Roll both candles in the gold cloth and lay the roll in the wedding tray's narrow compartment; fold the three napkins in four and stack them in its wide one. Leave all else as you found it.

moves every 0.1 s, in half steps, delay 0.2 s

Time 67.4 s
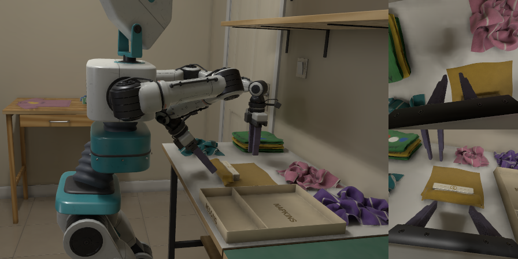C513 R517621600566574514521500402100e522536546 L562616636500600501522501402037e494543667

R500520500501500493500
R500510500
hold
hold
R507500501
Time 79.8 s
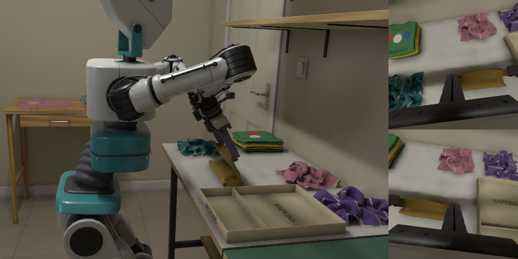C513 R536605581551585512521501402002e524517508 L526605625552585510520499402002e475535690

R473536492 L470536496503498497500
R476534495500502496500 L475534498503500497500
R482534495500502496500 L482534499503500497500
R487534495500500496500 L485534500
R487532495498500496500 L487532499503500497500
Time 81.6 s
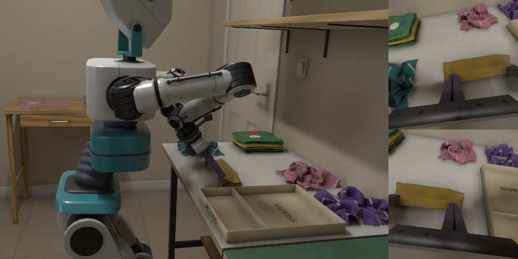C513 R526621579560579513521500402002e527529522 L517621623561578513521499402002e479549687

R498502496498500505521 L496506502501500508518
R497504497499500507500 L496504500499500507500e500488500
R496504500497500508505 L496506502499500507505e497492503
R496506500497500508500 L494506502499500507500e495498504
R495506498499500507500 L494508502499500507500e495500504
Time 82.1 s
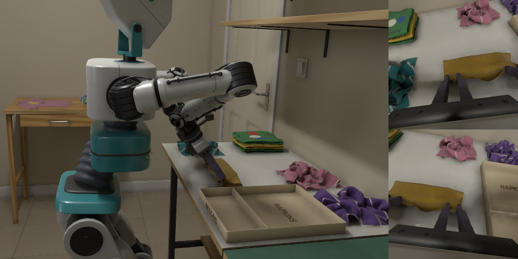C513 R525622578557581512521500402023e528528520 L516622623556582513521500402023e479547687

R491506495498500510500 L490510502498500512500e495496504
R487510495497500512500 L486512502497500514500
R486510497497500512500 L483512501497500514500
R484506498497500514505 L485508500498500516505
R489490496496500517500 L488490503497500519500
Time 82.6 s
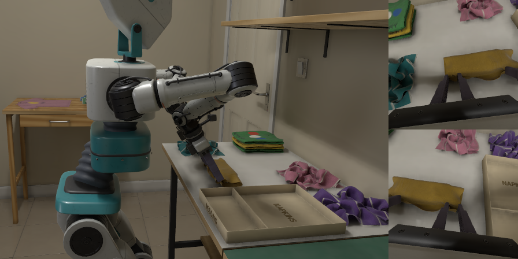C513 R523624577549587510521499402028e528528517 L513624624548587511521500402028e477546689

R496474495496500521508 L493474509496500521508
R498466496494500522500 L496466511494500522500
R498466496494500522504 L496466511494500522507
R498466496495500524500e491476469 L494466511497500523500
R498468496496500521500 L493468509496500521500
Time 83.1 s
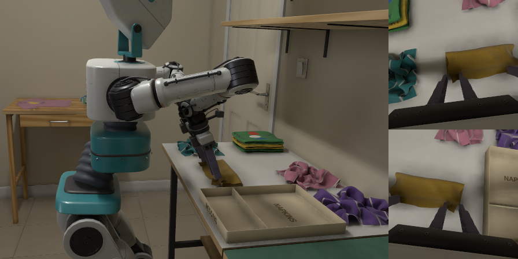C513 R521620576534594507521499402036e527525510 L511620625533594508521501402036e474541692

R497478499497500512500 L497480503497500512500
L499494503
R500500500
hold
hold
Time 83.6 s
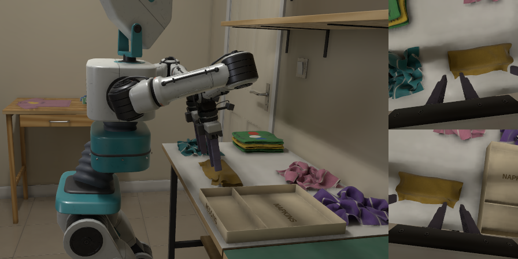C513 R520613576520598503521499402040e525521505 L510613627520598505521500402040e471537694

hold
R502498506502514504508 L505492515
R505496511504526505516 L510484533
R506496513505530507500 L513482540501500497500
R506498513505530507525 L510482539e467488519
R506498513502530506500 L512482538501500497500
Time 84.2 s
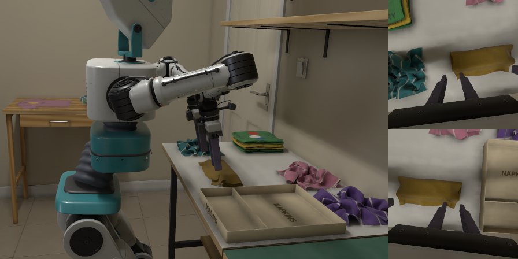C513 R521613577519598503511501401040e525521506 L511612630520598505521501402040e468537696

R506496515502530506515 L512482538
R505496515505530507500 L510482539501500497500
R506496513505530507508 L510482539500500496500
R506496513504530505500 L512482538
R506496515504530505508 L512482538
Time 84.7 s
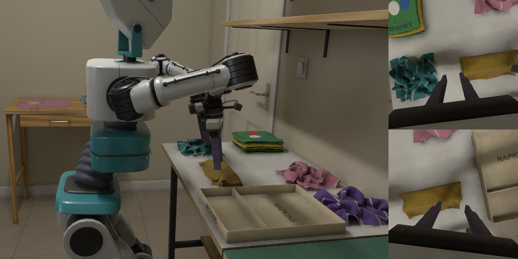C513 R522612581513599502480504402081e526523509 L514606642523597505521501402040e457536702

R506496515504530505500 L512482538501500497500
R506496515502530506504 L511484536
R505500517502530506500 L516486528501500497500
R504504520502532504503 L523488518501500497500
R507506521502532504500e500498524 L526490510501500497500
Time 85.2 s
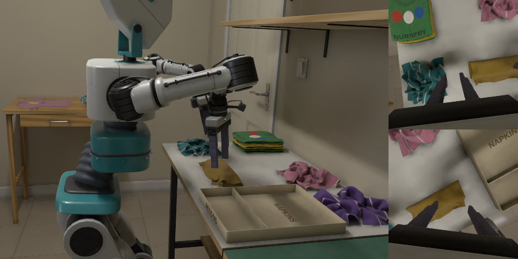C513 R524611584509600502455506411094e526523511 L517602651525597505521500402040e451536704

R505504522502532504503 L526490510500500496500
R505504522501532502500 L524490511502498495500
R504506520501532502503 L523490512
R506506519502532504500 L525490513501500497500
R507504521502532504503 L527490512500500496500
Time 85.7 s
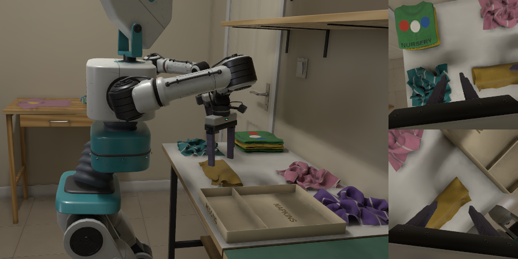C513 R525612590506600500430504429100e526524518 L523599655528596506521500402040e451535704

R506504524502532504500 L524490511500500496500
R503504523502532504503 L524490511
R505506522501534502500 L525490513501500497500e507488495
R505506522501532502504 L525490513502500495500e505490496
R505504522502532504500 L524490511
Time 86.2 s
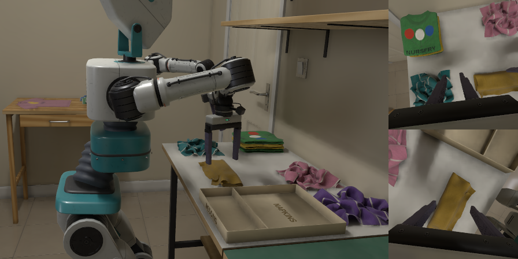C513 R527613596502600500411502454109e526526524 L530596658530595506521500402040e453535703

R504504520502530504500 L524492509501500497500
R506502513501518502500 L516494506
R502502504500506500500 L505498502499500498500
hold
L498500501
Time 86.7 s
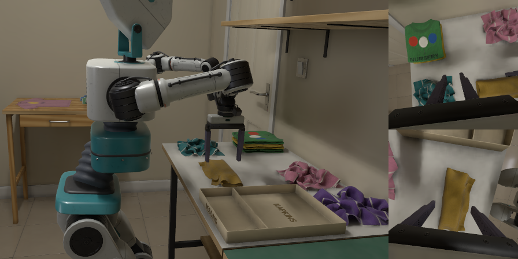C513 R528614601500600500402500479113e526527529 L536594661533594507521500402040e455534702

R500502500
R500514500
R500530500
R500538500
R500536500
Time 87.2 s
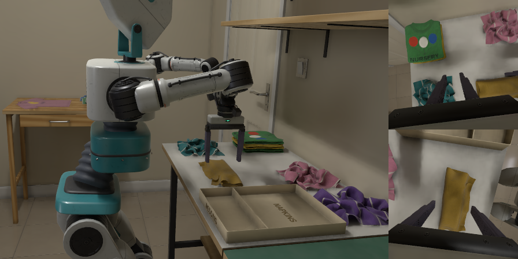C513 R528616601500600500402500479113e526528529 L536594661533594507521500402040e454534702

R500536500
R500534500
R500520500
R500506500
hold
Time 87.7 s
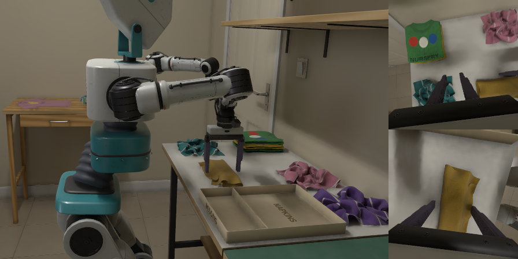C513 R528626601500600500402500479113e527534530 L536594661533594507521500402040e454534702

R500500500500500500489
hold
hold
hold
R500500500500500500490
hold
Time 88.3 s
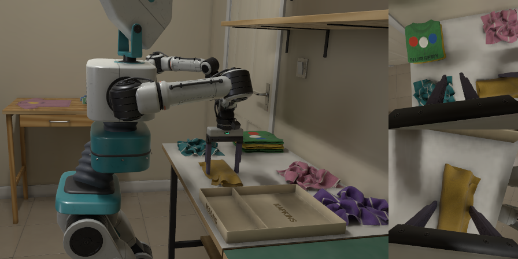C513 R528626601500600500402500479102e527534530 L536594661533594507521500402040e454534702

R500500500500500500489
hold
R500500500500498500490
hold
R500500500500500500500
